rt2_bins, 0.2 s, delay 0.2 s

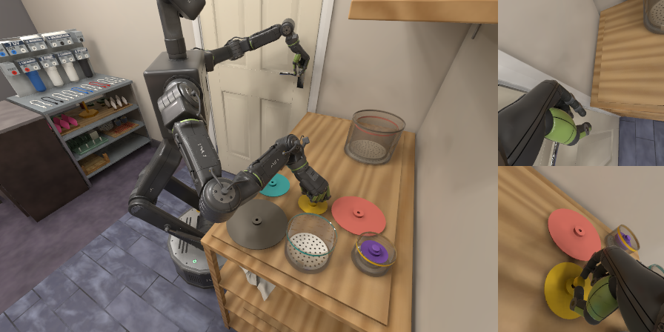R 452 -344 41, 2 -1 -100, 75 -66 2, 6, tips 19 32 106, 18 61 108, 7 45 64, -10 43 57, -22 42 52. L 564 362 260, -17 0 -99, -99 0 17, 3, tips 15 -33 124, 16 -60 126, 7 -43 74, -10 -40 66, -21 -39 60. Base. Camera 190 -873 635, 6 78 -62, 100 -10 -3

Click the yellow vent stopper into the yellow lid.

0 128 127 125 128 128 128 255 127 128 128 128 128 128 128 128 128 128 128 128 128 128 128 128 128 128 128 128 128 245 128 128 128 128 128 128 128 128 128 128 128 128 128 128 128 128 128 128
